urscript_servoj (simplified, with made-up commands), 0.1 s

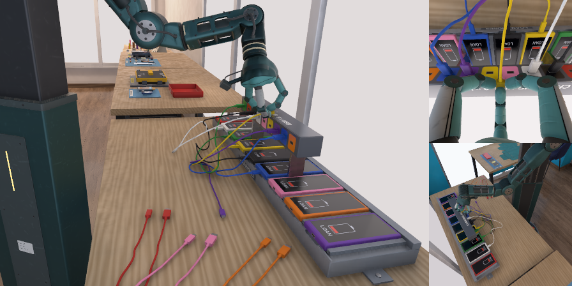R joints 77 33 71 -32 -95 -75, 160 -538 176, 19 -31 -93, 98 1 19, 9, tips 0 -17 137, 15 9 136, -3 2 130. Torso joints 824. Base. Camera -693 -624 412, 90 25 -36, 28 -96 4
servoj([1.3453, 0.5803, 1.2438, -0.5613, -1.6537, -1.3111])
rq_move(239)
set_thumb([0.000, -0.017, 0.137])
set_index([0.015, 0.009, 0.136])
set_middle([-0.003, 0.002, 0.130])
set_torso([0.824])
set_base([0.000, 0.000, 0.0000])

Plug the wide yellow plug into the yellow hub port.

servoj([1.3429, 0.5916, 1.1872, -0.5594, -1.6210, -1.2879])
rq_move(240)
set_thumb([0.000, -0.016, 0.136])
set_index([0.012, 0.009, 0.136])
set_middle([-0.005, 0.003, 0.135])
